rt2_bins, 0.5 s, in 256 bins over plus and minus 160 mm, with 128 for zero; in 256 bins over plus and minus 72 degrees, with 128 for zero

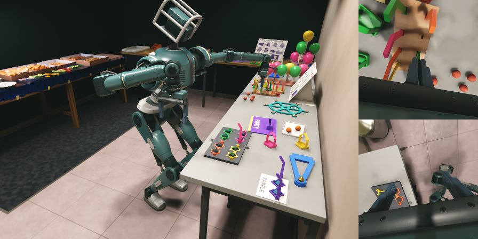R 356 -386 920, 0 0 -100, -97 -24 0, 100. L 291 755 786, 0 0 -100, 29 -96 0, 5. Base. Camera 976 -1097 1349, -58 70 -42, 77 64 1

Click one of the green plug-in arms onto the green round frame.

0 128 128 128 128 128 128 24 129 123 152 128 128 128 255 128 128 128
